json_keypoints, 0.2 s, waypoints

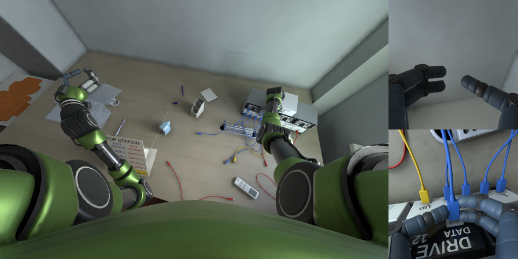R 645 -520 842, 11 11 -99, 39 91 15, 10, tips 0 -13 127, 12 14 131, -12 14 130. L 552 420 1314, 99 -9 13, 8 99 11, 20, tips 0 19 129, 12 -18 130, -12 -18 130. Base. Head 0 62. Camera 111 -14 1654, 46 1 -89, 0 -100 -1
{"right": {"points": [632.2, -533.6, 960.6, 639.3, -533.7, 839.9, 650.9, -506.8, 844.2], "thumb": [0.0, -12.9, 127.0], "index": [11.5, 14.0, 131.1], "middle": [-11.5, 13.7, 129.7]}, "left": {"points": [433.5, 431.8, 1298.0, 553.4, 440.2, 1316.4, 550.3, 400.8, 1311.8], "thumb": [0.0, 19.2, 129.1], "index": [11.5, -17.7, 130.4], "middle": [-11.5, -17.7, 130.1]}, "base": [0.0, 0.0, 0.000], "head": [-0.001, 1.081]}

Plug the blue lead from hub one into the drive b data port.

{"right": {"points": [634.4, -533.9, 969.0, 656.9, -536.4, 850.8, 664.6, -518.1, 853.5], "thumb": [0.0, -0.3, 119.8], "index": [11.5, 1.2, 124.4], "middle": [-11.5, 2.8, 124.6]}, "left": {"points": [434.6, 431.1, 1297.7, 554.6, 439.5, 1316.0, 551.4, 400.1, 1311.4], "thumb": [0.0, 19.1, 129.2], "index": [11.5, -17.8, 130.3], "middle": [-11.5, -17.7, 130.0]}, "base": [-0.3, 0.2, 0.000], "head": [-0.002, 1.081]}
